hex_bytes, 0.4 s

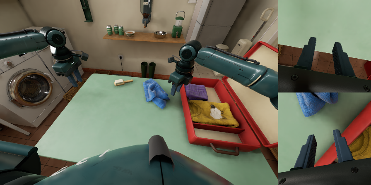R 185 375 373, -1 100 0, 78 0 63, 31. L -311 340 405, -1 100 -1, -16 -1 -99, 31. Base. Head 9 46. Camera 507, 0 72 70, 100 0 0

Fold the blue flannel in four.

89F6928CE806802679B7C800800800800800800B8A800800800800800
